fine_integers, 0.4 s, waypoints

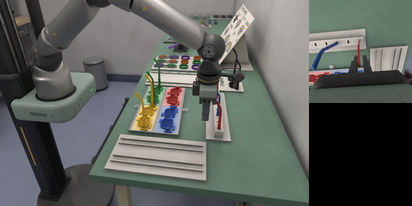R 656 -141 85, 1 0 -100, 1 -100 0, 14. Camera 622 -803 522, -17 84 -51, 98 18 -3
65563,-14096,8486,31410,138,170,1435

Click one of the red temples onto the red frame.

70082,-14050,8636,31387,136,308,1435
